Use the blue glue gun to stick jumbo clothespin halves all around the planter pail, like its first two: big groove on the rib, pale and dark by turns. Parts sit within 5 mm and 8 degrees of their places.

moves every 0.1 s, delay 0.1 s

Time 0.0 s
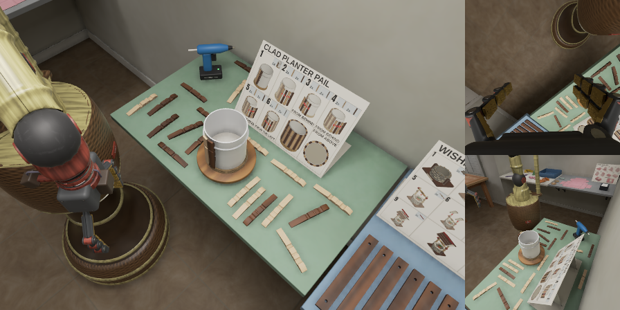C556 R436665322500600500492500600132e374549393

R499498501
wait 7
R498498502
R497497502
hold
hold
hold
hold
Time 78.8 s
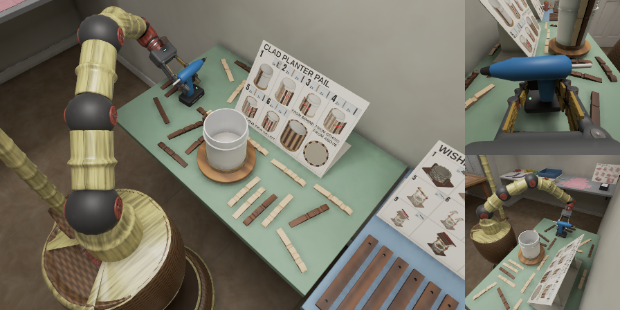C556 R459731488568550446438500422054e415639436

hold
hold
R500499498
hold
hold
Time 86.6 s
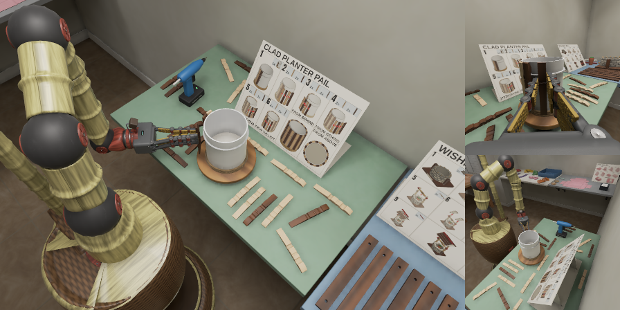C556 R468713412600500507507500400018e401609398

R505500498
R505500498500501500500
R505500498
Re499503514
R502499499
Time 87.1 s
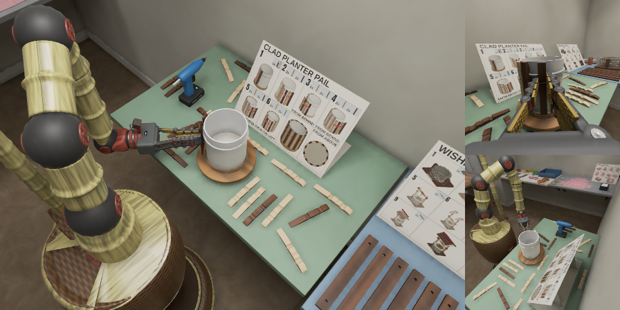C556 R471714412600500506506500400018e403610399

hold
R501498498500500499500
hold
R501499498
R501499499
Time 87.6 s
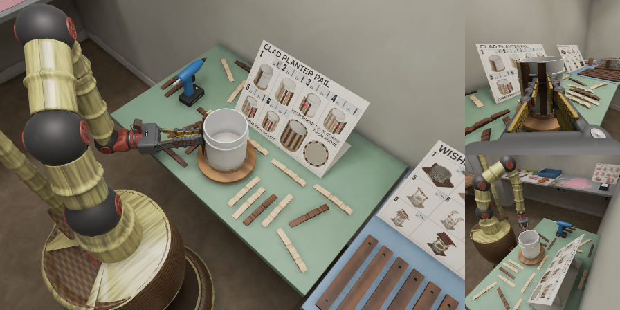C556 R471714412600499506506500400018e403610401

Re499499505
hold
R501499498
hold
R500498498
hold
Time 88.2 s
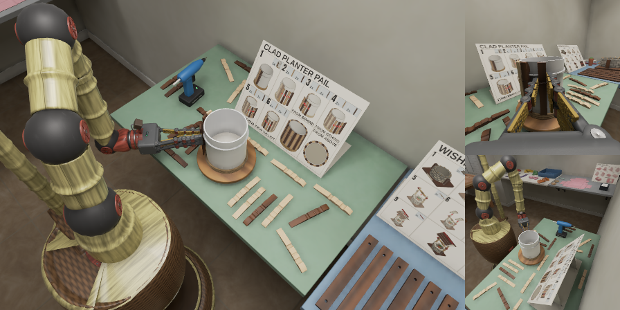C556 R471714412600499507507500400018e404610402

hold
hold
hold
R500499499
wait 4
R501499499
hold
hold
hold
R501498498
hold
hold
hold
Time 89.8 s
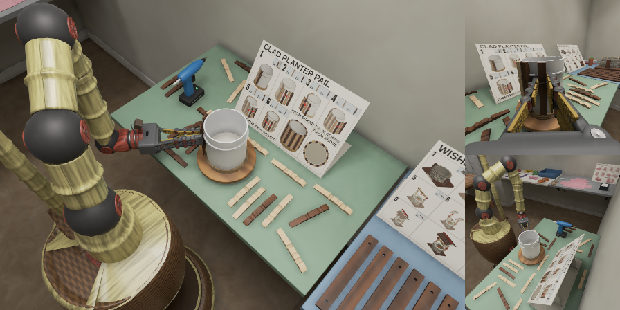C556 R472714412600499507507500400018e404610402

hold
hold
hold
hold
R501498499500500500510
R501498499500500500509
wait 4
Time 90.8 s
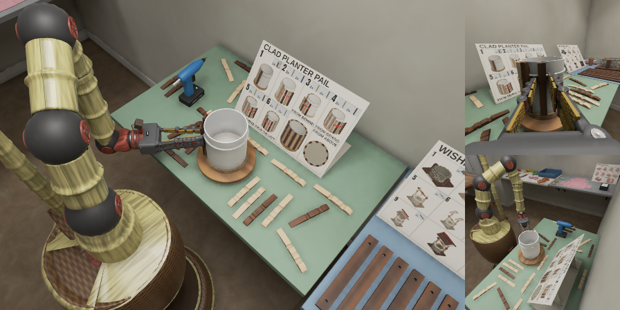C556 R472714412600499507507500400029e404610402

R498499498
R496499498
R489499498
R481498497
R476498497
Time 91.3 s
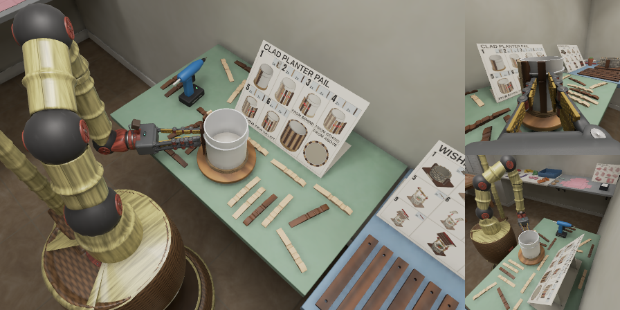C556 R470714412600499507507500400027e402610402

R478498497
R485499498
R494499499
R499499499
hold
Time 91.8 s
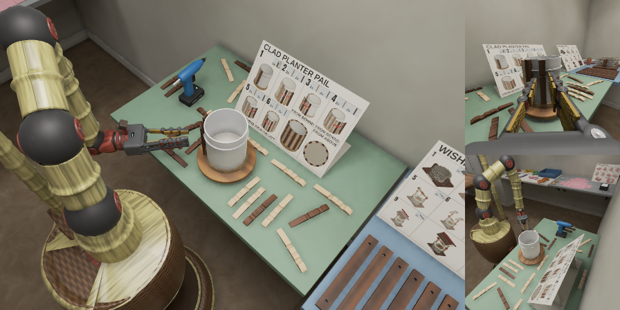C556 R461714411600499507507500400028e394610400

hold
R502495491500506504513
R504491482500514509500
R508485468502526516500
R510482456505535522500
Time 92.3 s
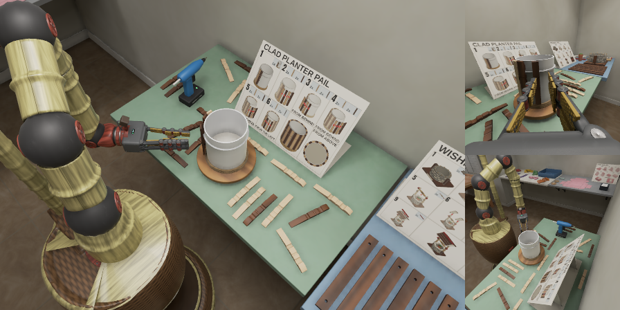C556 R462712407599508493494500400030e397605396

R511479451509540525500
R510478449512542525500
R509479452514540522500
R508481457516538519500
R511485464517536515500
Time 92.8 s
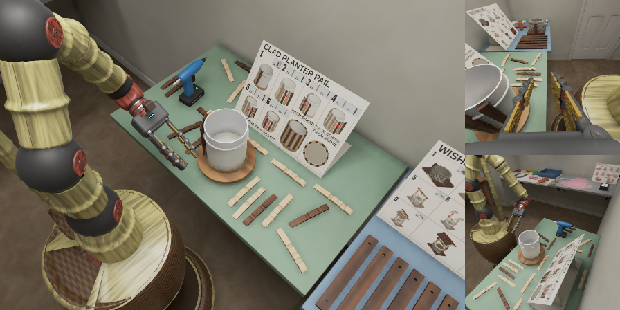C556 R467703385567548444436500423040e418583364

R517493473518533511500
R524501482518532509500
R533512493518531507500
R543521503519531505500
R550529509520531502500
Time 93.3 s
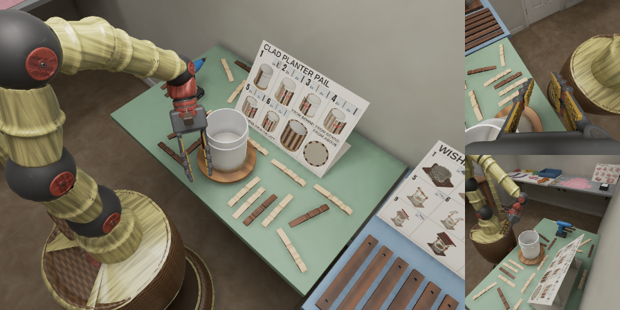C556 R477702373516578440403500474041e424579348

R554531510521532499500
R555532510522533496500
R555531511522533493500
R555531511521532491500
R555532512519532489500
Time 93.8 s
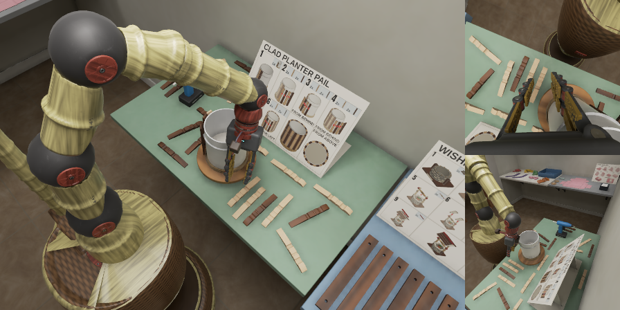C556 R508720380489597476407499538041e445584354

R547532510516527489500
R535531507512521490500
R519525504507513493500
R507518502
R501509501
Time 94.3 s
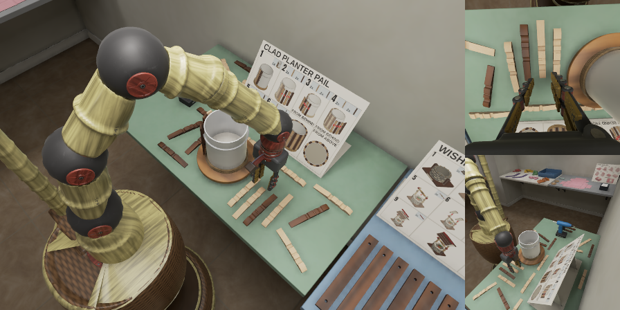C556 R527735384498600500428499570041e460590354

R499504500500500498500
hold
R498498499
R499498499500500500487
hold
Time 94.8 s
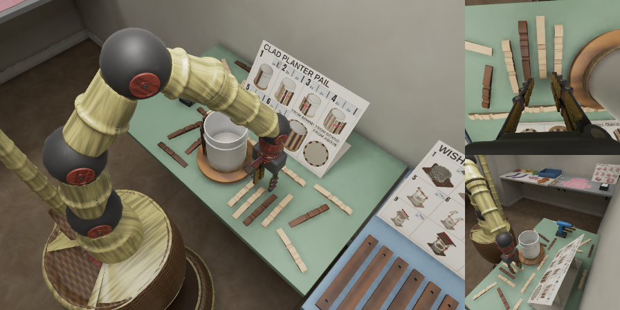C556 R527737384500600500428500570040e461591355

R499499500
hold
hold
hold
hold
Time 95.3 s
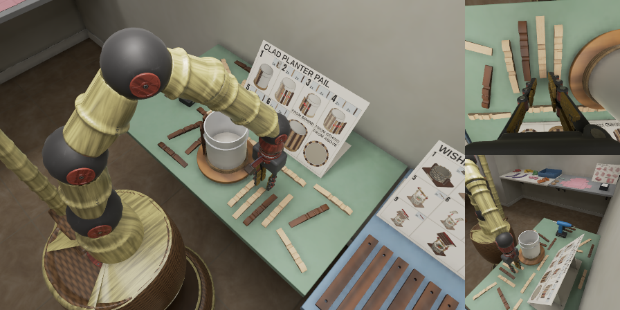C556 R527737384500600500428500570027e461591355

R499501500
R499506500500499500500
R499512501
R499517501
R499516500
R499512499
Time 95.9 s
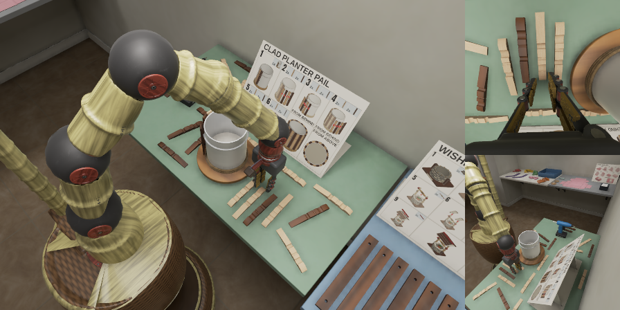C556 R527742384500600500428500569028e464594357

R499505499
hold
hold
R499498500501500500490
hold
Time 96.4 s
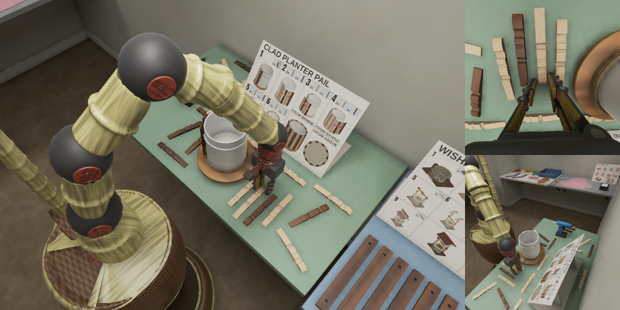C556 R527746384500600500428500569027e466595357

hold
hold
hold
hold
hold
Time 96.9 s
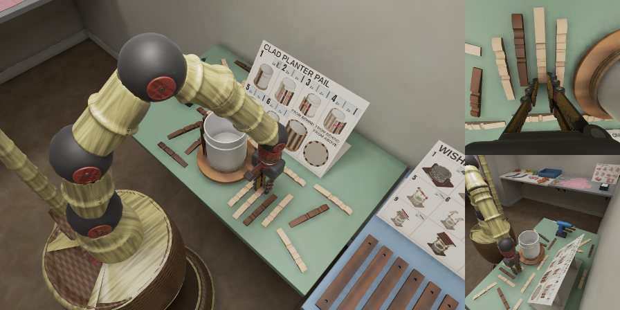C556 R527746384500600500428499569019e466595357

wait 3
R499498500
R499498501
hold
R499499500
hold
hold
R499494499
R498487499
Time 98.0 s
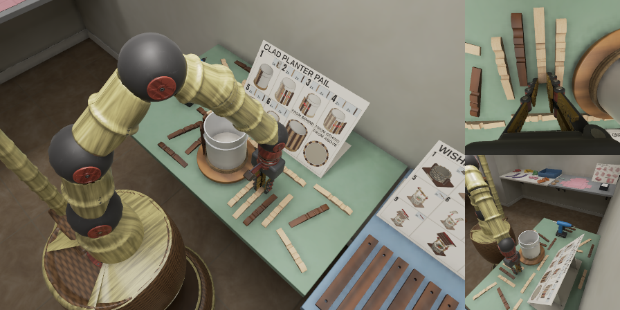C556 R527746384500600500428499569019e466595357

R496472499
R491458498
R485446496
R478439495499500500500
R474436494
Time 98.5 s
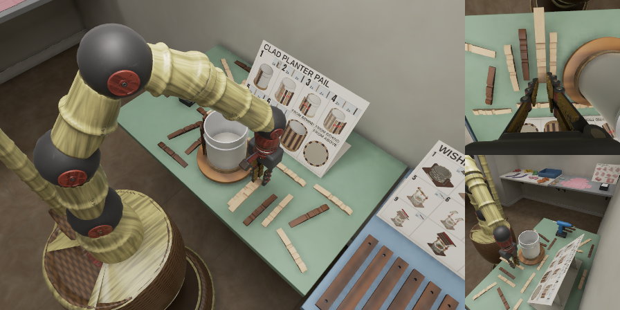C556 R522727383500600501428500569019e454588352

R474435494
R473436495
R472438497500499501500
R468449506502495499500
R463464518505491497500
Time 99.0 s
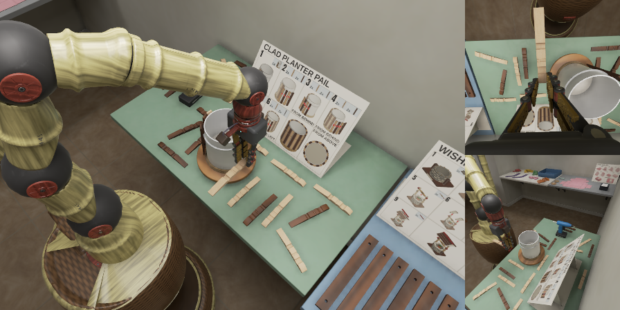C556 R508695381502600501427501568019e426578341

R457480532508486495500
R453491542510483494500
R450497547512481494500
R449499549513480495500
R449499549514479496500
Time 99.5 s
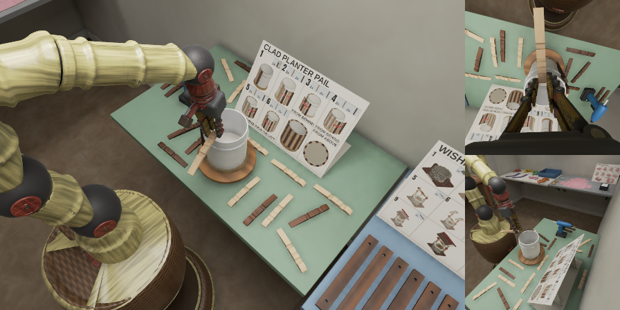C556 R485687401511598518411501546019e406578328

R449499549515479497500
R449499549515479498500
R449498549515480499500
R452501550515480500500
R455505552515481501500
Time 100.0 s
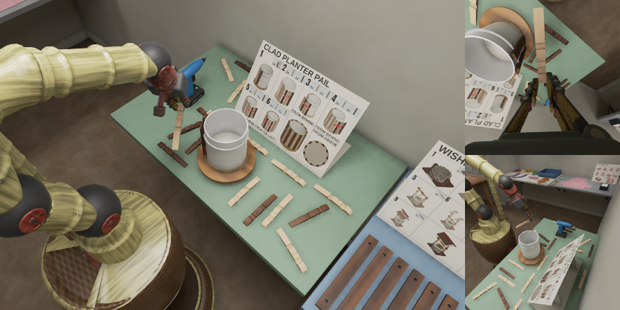C556 R459687427506590543401501512019e404580318

R460509555514482501500e521498526
R463512558514482502500e523499539
R465515558513483503500
R466515558513483503500
R466513557513483504500
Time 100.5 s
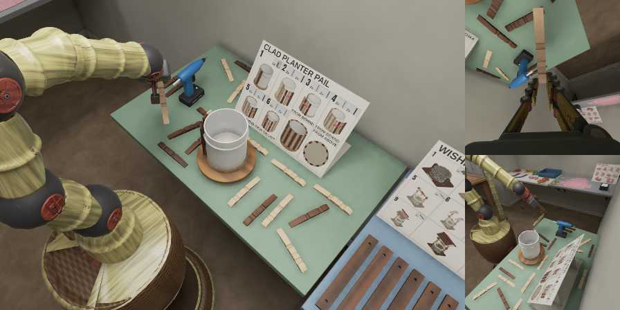C556 R439694457488579561402500481019e415580332

R466514556513484505500
R470516549516486507500
R476518538521489509500
R485520522527493512500
R494521509532496515500
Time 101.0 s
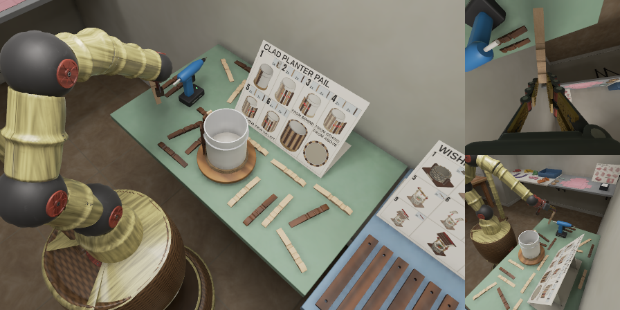C556 R424704483464557574410499457019e423593355

R501521500533499515500
R504516498527501513500
R503511497519502509500
R501505497510501504500
hold
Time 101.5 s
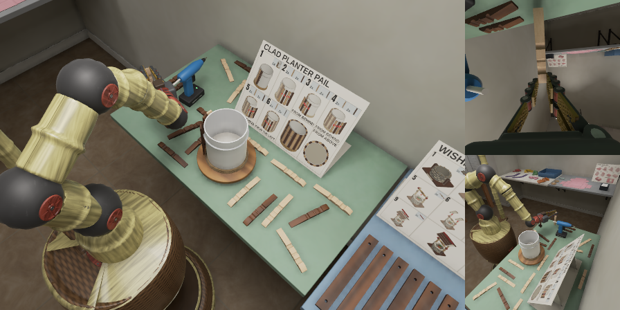C556 R424713484455512589411500455019e430617367

hold
hold
hold
hold
R501498498
R501498498
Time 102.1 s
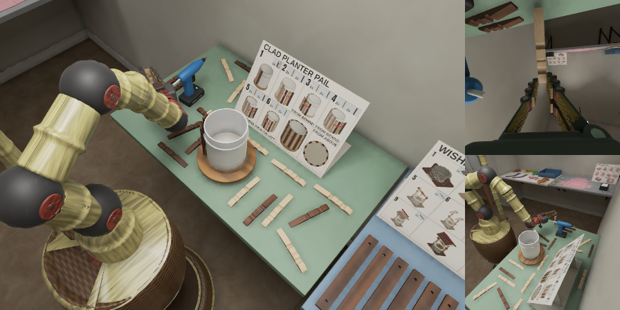C556 R424713483455511589411500455019e431619368

hold
hold
R501503497
R501507495
R503509491
R506507488499500500500
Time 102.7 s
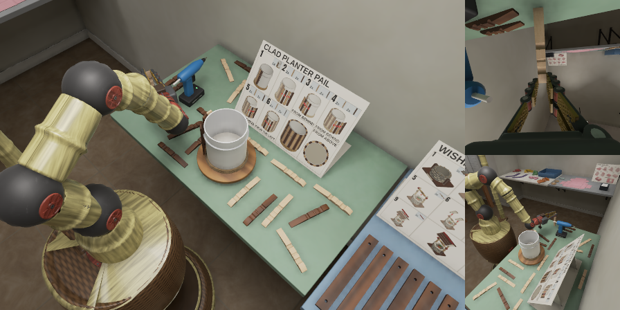C556 R424715483455511589411500455019e432620369

R509506482496500498500
R511509476493500497500
R512514472489500495500
R513514471486500493500
R513515471484500492500
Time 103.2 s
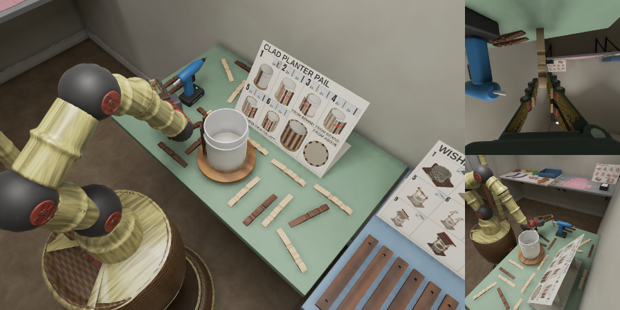C556 R430719472456522587411500455019e433617364

R512517473483500492500
R510518479483500491500
R508518483483500491500
R506517487483500491500
R505516489482500491500
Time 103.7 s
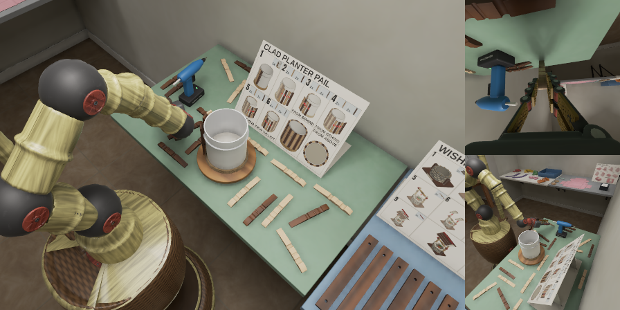C556 R435727462461549578411500455019e430608357

R504516490482500491500
R503515492483500491500
R502514494483500492500
R502512496483500492500
R502511497483500492500
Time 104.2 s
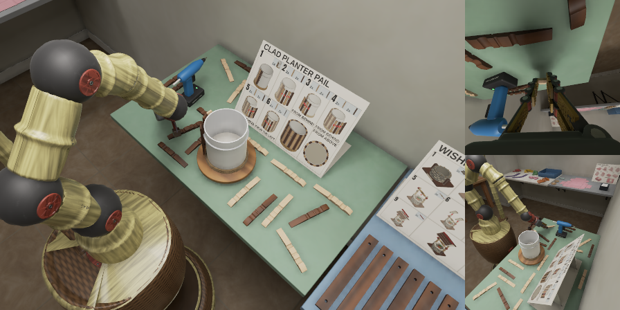C556 R437737457471577557411499455019e429601360

R501510497484500491500
R500509498484500491500
R499507500484500492500
R499507501483500492500
R499507500483500492500
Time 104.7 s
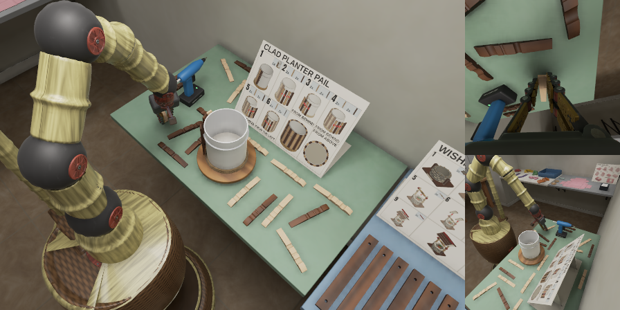C556 R437742457484594532410500455019e430593375

R499505500486500493500
R500503499489500494513
R500501498494500496500
hold
hold
